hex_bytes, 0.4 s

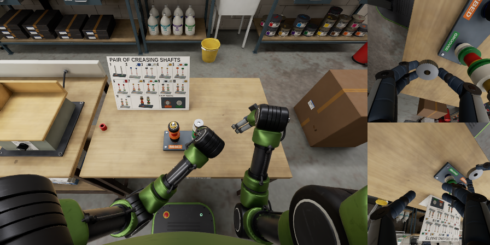R 251 607 369, -25 93 28, -75 0 -67, 52, tips 0 -35 145, 12 34 146, -12 34 146. L 109 697 294, 22 97 5, -30 2 95, 34, tips 0 24 144, 12 -27 146, -12 -27 146. Base. Head 0 58. Camera 857, 0 85 52, 100 0 0

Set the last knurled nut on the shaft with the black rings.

80080080080080080094A8008008008008008008008008009CEA5449F7A47FB691D7D800800800800800800800800800800800800800800
